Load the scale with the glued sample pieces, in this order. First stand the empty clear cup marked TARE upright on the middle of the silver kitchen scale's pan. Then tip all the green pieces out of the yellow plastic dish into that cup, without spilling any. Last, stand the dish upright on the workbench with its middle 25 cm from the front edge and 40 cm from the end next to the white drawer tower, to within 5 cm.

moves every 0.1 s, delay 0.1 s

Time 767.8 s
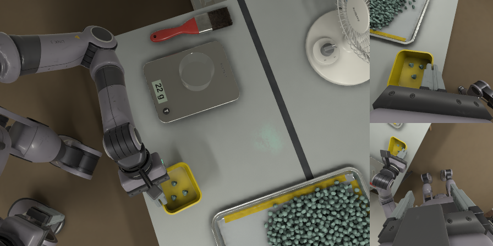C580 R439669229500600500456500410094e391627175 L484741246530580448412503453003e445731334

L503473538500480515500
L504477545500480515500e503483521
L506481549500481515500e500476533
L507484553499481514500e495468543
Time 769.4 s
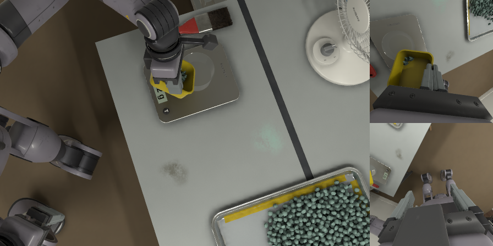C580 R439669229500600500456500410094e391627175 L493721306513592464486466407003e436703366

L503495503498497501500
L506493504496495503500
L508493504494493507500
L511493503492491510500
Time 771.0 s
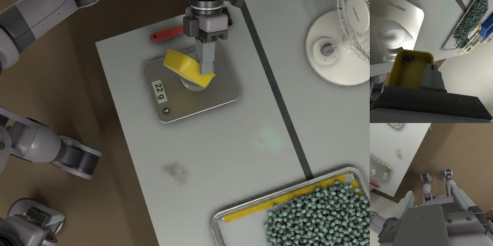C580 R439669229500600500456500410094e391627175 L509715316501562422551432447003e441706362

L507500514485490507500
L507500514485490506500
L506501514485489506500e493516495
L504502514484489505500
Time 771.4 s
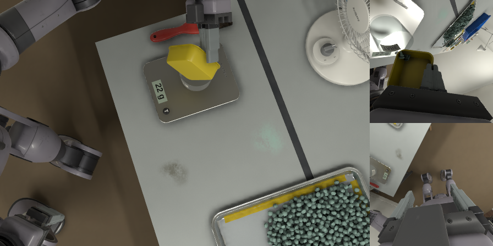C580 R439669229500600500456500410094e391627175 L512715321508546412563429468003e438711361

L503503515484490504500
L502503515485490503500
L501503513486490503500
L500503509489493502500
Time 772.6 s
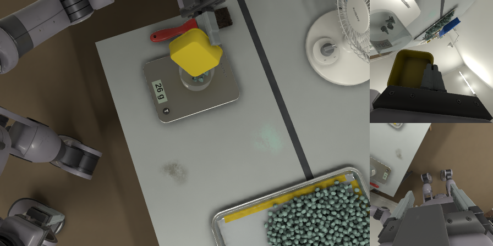C580 R439669229500600500456500410094e391627175 L514717331528513405571431512003e431722358

L499497497501502498500
L498493492504504494500
L497488485508507488500
L496485479511509483500
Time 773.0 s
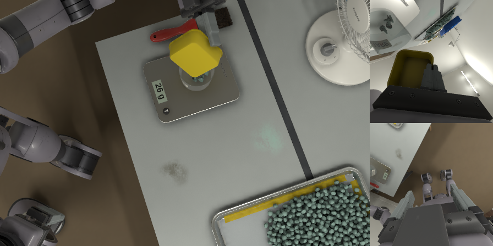C580 R439669229500600500456500410094e391627175 L513715330526514405569428509003e432721358

L496484475512511480500
L496486473513512478500
L496488470513512478500
L496491469514512478500
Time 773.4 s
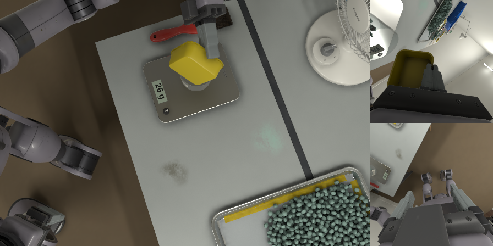C580 R439669229500600500456500410094e391627175 L512709320517525405546413486003e435719358

L497494468514512478500e511496494
L498497468513512479500e512497493
L499501467513512479500e511498493
L499504468513512478500
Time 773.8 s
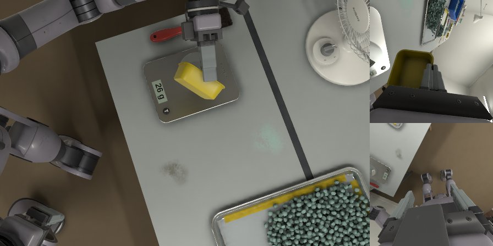C580 R439669229500600500456500410094e391627175 L510707306511540409513408462003e440717356

L500507469513512478500
L500510469513512479500
L501513470513512479500
L502515472513512478500
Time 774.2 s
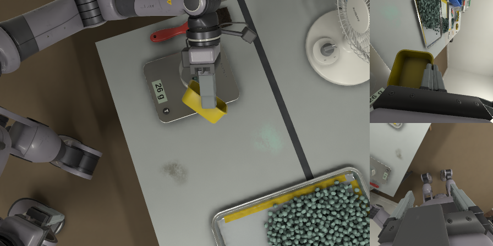C580 R439669229500600500456500410094e391627176 L510710293510554416478419445003e444716353

L503518474513512478500
L503521475513511478500
L504524477513511478500
L505526480514512479500
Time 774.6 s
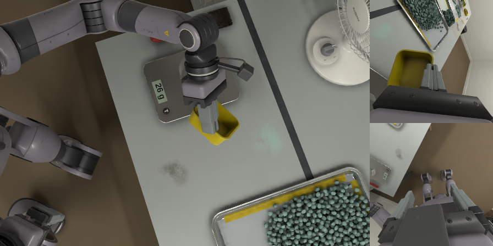C580 R439669229500600500456500410094e391627176 L511718281515566426445443438003e447716350

L506529483514512479500
L506531485513512478500e497510493
L506533488513512478500
L507535490513511479500
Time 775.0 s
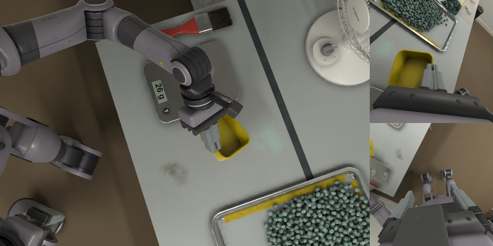C580 R439669229500600500456500410094e391627176 L514730274525573437422477442003e447719347

L508537492511510481500
L507538493509508485500
L506534494506505490500
L504528495503503495500
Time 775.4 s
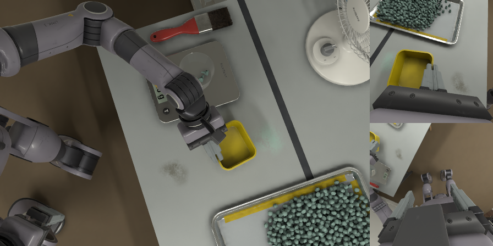C580 R439669229500600500456500410094e391627175 L517746270536575445412509453003e444723345

L502518497501501498500
L501509499
L500503500
hold
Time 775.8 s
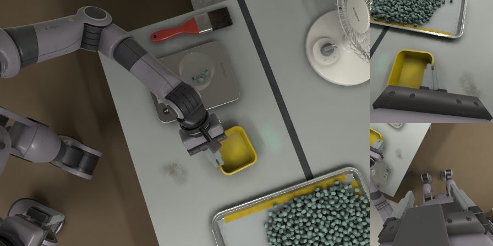C580 R439669229500600500456500410094e391627175 L518754269539575446411514456003e443726344

hold
L500500500
hold
hold
hold
L500500500500500500529
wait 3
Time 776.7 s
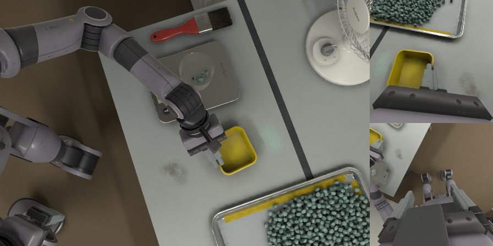C580 R439669229500600500456500410094e391627175 L518754269539575446411514456003e443726344

hold
hold
L500498501
L499493502
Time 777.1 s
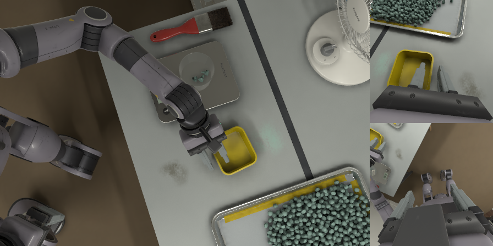C580 R439669229500600500456500410094e391627175 L518754269539575446411514456032e443726344

L496485503
L491472505
L487462506
L482458507
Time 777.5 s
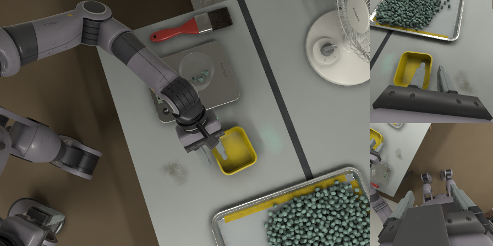C580 R439669229500600500456500410094e391627175 L516745270539575446411514456032e443723346

L478460506
L476462506
L478468506
L484476505
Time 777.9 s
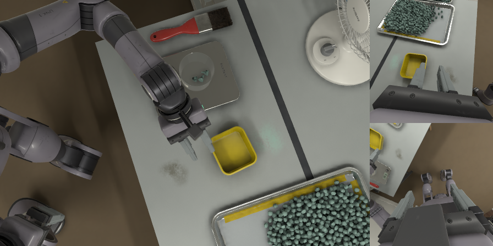C580 R439669229500600500456500410094e391627175 L507728273539575446411515456032e444717353

L490486503
Le500501499
L499499500500499500500
hold
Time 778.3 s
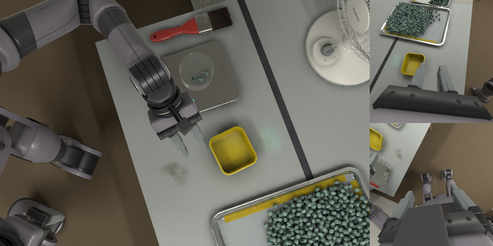C580 R439669229500600500456500410094e391627175 L503723274539575446411514456032e443714355

hold
hold
hold
hold
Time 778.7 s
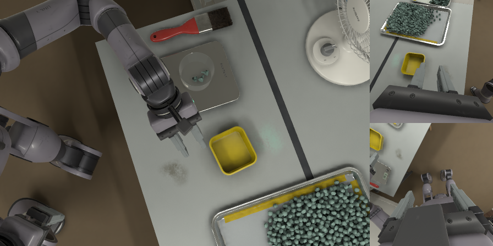C580 R439669229500600500456500410094e391627175 L503723274539575447412514456032e443714355

hold
hold
hold
hold
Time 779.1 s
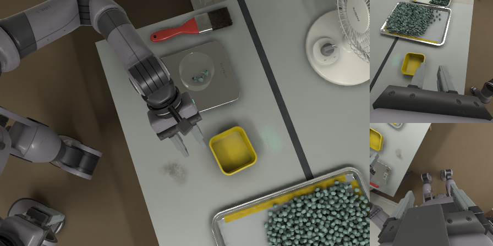C580 R439669229500600500456500410094e391627175 L503723274539575446412514456032e443714355

done
